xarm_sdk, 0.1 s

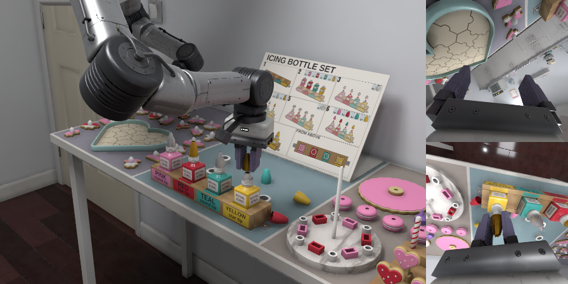R 383 -256 139, 0 0 -100, -93 36 0, 20. L 114 180 140, -50 -59 -64, 18 -79 59, 94. Base. Camera 363 -1196 570, -6 92 -38, 100 6 0
right.set_servo_cartesian([383.0, -255.8, 139.0, -180.0, 0.1, -111.2])
right.set_gripper_position(181)
left.set_servo_cartesian([113.6, 180.1, 139.7, 137.3, 30.1, -11.6])
left.set_gripper_position(850)
base.move(0.0, 0.0, 0.0)

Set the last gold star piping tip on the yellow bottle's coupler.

right.set_servo_cartesian([382.9, -255.8, 132.0, -179.9, 0.1, -111.2])
right.set_gripper_position(147)
base.move(-0.1, 0.1, 0.0)
